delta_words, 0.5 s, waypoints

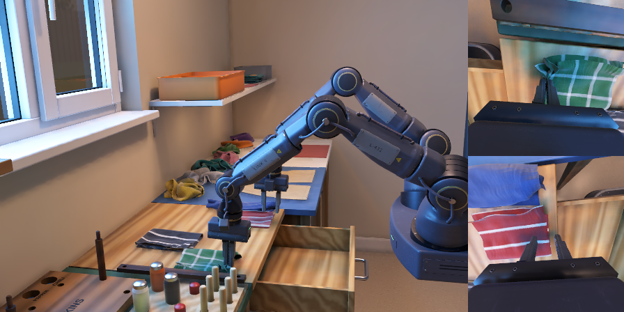R 106 545 1511, -5 100 2, 96 5 -26, 36. L -36 578 1183, -6 100 1, -97 -6 25, 3. Base. Camera 1353, -1 23 97, 100 4 0

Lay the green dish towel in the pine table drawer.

R right 0 L right 14 up 4 near 2 tipright 2 open 1 B500500500
